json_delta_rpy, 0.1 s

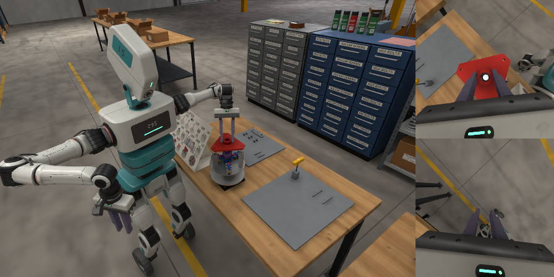R 399 -328 1028, 0 0 -100, -86 -50 0, 30. L 326 318 1059, 30 -30 -91, -72 -70 0, 45. Base. Camera 1042 -475 1789, -61 56 -56, 70 72 -5

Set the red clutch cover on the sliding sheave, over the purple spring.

{"left": {"position": {"x": 0.2, "y": -0.1, "z": -1.5}, "grip": 0.25}}
